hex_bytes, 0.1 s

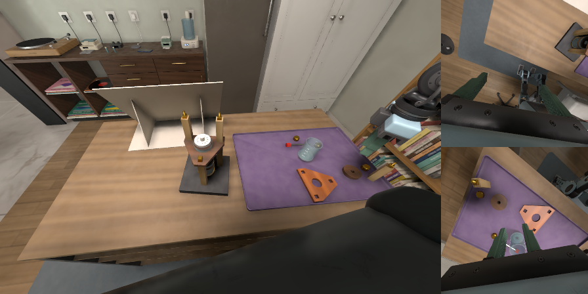R 433 331 280, 0 100 0, -61 0 -79, 33. L -343 120 45, 0 100 0, 97 0 26, 110. Base. Camera 503, 0 76 65, 100 0 0

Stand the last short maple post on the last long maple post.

8E575C8497F77F6863B31800800800800800800000800800800
